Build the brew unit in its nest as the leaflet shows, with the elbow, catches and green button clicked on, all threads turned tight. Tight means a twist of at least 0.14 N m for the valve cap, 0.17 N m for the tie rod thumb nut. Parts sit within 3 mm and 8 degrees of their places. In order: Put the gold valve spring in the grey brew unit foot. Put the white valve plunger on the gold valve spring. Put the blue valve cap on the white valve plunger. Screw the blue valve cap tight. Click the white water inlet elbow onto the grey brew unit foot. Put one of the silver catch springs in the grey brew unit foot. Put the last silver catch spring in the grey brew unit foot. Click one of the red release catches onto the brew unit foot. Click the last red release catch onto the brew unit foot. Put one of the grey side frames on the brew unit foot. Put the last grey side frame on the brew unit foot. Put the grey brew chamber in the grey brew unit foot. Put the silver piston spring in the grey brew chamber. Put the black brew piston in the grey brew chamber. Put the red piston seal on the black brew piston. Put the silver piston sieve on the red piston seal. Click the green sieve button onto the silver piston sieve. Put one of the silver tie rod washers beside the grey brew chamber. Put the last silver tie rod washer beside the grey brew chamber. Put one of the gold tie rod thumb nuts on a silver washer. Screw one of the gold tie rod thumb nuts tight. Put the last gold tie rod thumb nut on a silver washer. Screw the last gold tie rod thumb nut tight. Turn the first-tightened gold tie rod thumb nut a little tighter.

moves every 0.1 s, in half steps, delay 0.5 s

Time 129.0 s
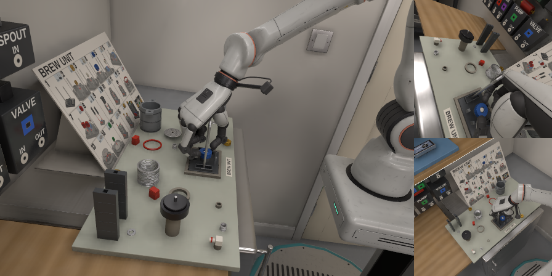C530 R513611417514599508416516447019t517537655i532591657m509564599r486559588l469558579e613484415

Ri500494500
Rt500498499i501494499
Rt500499499i500498499
Rt500502498i500497498m500500498r500500498l500500498
Rt501505498i501496497m500499495r500500496l501500496
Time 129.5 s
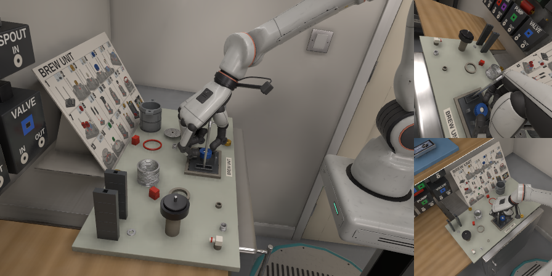C530 R513611417514599508416516447015t524540655i525591657m509562605r486557594l470555585e613484415

Rr500500496
Rt501506498i501494497m500500495r500500496l501501496
Ri501493498m500500495r500500496l501501496
Rr500500496
Rm500500496r500501496l500501497
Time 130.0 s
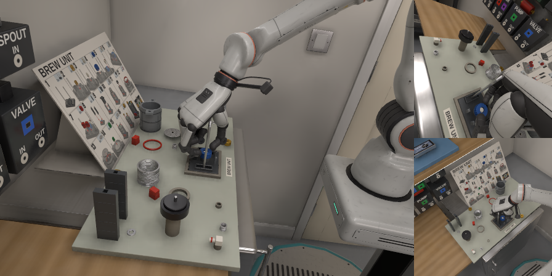C530 R513611417514599508416516447014t524540655i525588657m509562604r486557593l470555584e613484415

Rm500500496r500501496l500501497
hold
Rm500500496r499501496l500501497
hold
Rm500501497r499501497l500501498
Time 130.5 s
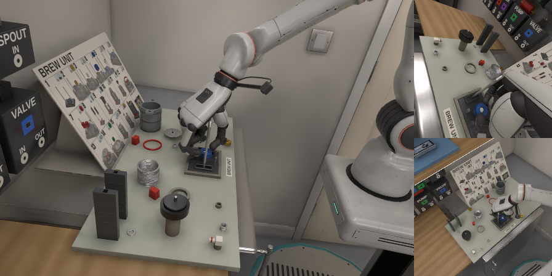C530 R513611417514599508417516447013t524540655i525588657m509562597r486557586l470556578e613484415

Rm500502498r500502498l500501498
hold
hold
hold
hold
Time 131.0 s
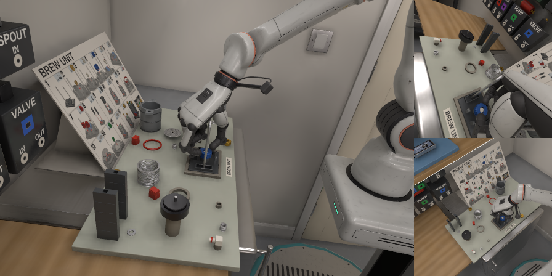C530 R513611417514599508416516447014t524540655i525588657m509562591r486558581l469558573e613484415

Rt501504499i501496499m500500501r500500501l500500501
Rt500497500i500503500m500500503r500499502l500499502
Rt499496500i500505500m500499504r500499503l501499503
Rt494496500i505504500m500499504r500499504l501499503
Rt488500500i511500500m500500503
Rt484504500i515495500m500500503r500500503l500500502
Rt487506500i513494500
Rt494507500i505493500m500500502r500500502l501500502
Rt502508499i499492498
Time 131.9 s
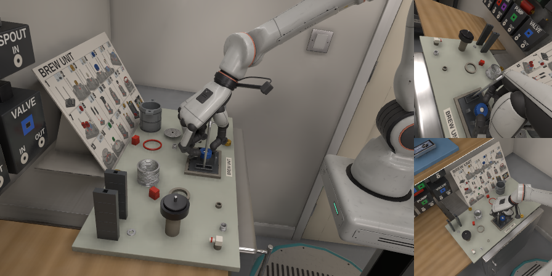C530 R514611417514599508416516447019t523537655i526592657m509563593r486559583l469558575e613484415

Rt506509499i495491498m500500501r500499501
Rt506506499i495494498m500500501r500499501
Rt506505499
Rt507504498i495496497m500500501r500500501l500499501
Rt508503498i494497497
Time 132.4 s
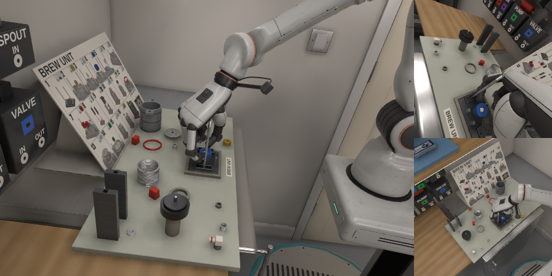C530 R513611417514599508417516447007t507545655i541583657m509563597r486559586l469558578e613484415

Rt509503498i493497497m500500501
Rt510504497i493497497
Rt510504497i493496497
Rt510505497i494495497
Rt509506497i495494497
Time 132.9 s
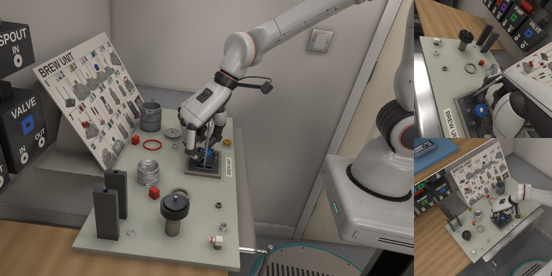C530 R513611417514599508417516447008t511544656i537584657m509563598r486558588l469557579e613484415

Rt505499500i497501500
Rt503497500i499503500r500500501
Rt501496500i500505500
Rt497496500i503504500
Rt491499500i509501500
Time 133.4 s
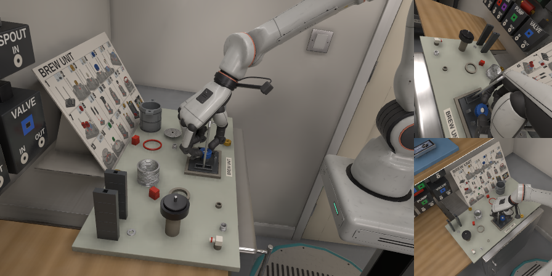C530 R514611417514599508417516447014t521540655i526588657m509563598r486558588l469557579e613484415

Rt486503500i514496500
Rt485506500i514493500
Rt491507499i508493499
Rt498508499i501493499
Rt504509499i496492498
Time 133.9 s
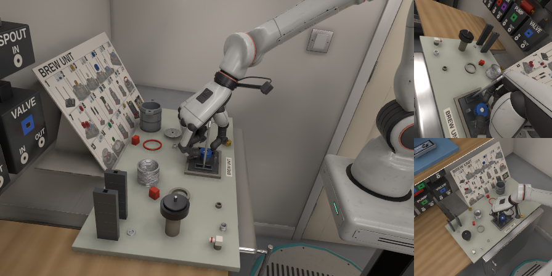C530 R513611417514599508417516447020t521536655i529592657m509563598r486558589l469557579e613484415

Rt506508499i495492498
Rt506505499i496495498
Rt507504499i495496498
Rt508503498i494497497
Rt510503498i493497497m500500501
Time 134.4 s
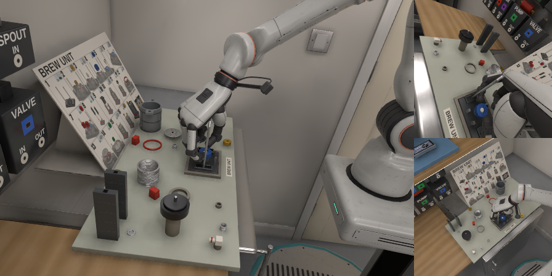C530 R513611417514599508416516447005t507546655i541582656m509563598r486558589l469557579e613484415

Rt512503497i493497497
Rt512504497i493497497
Rt512505497i493496497
Rt510506497i494495497
hold
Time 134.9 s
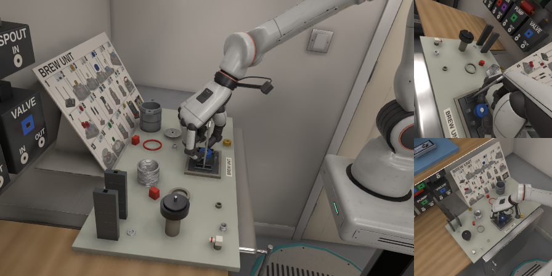C530 R514611417514599508417516447009t510544656i536584657m509563599r486558589l469557579e613484415

Rt504498500i498502500
Rt502496499i499505500
Rt500496499i501505500
Rt493498500i506502500
Rt487502500i512498500
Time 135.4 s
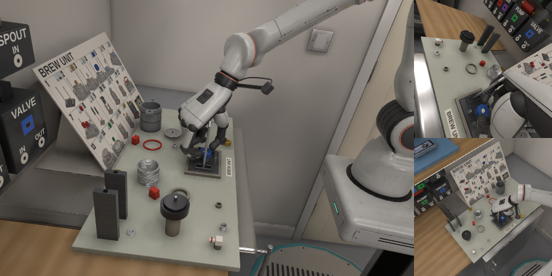C530 R514611416514599508417516447014t522540655i526588657m509563599r486558589l469557579e613484415

Rt484505500i515494500
Rt489507500i511493500
Rt496507500i504493499
Rt503508499i498492498
Rt505509499i495492498
